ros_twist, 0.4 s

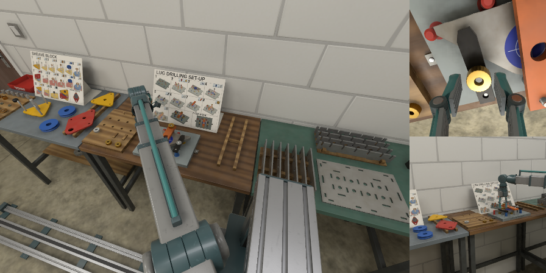R 451 -489 100, 0 -1 -100, -97 24 0, 40. Base. Camera -21 93 786, 20 -67 -72, -96 -29 0

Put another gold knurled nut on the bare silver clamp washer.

twist: {linear: {x: 0.188, y: 0.058, z: 0.023}, angular: {x: 0.01, y: 0.00, z: 0.30}}
gripper: {position: 0.040}
cmd_vel: {linear: {x: 0.000, y: 0.000}, angular: {z: 0.000}}
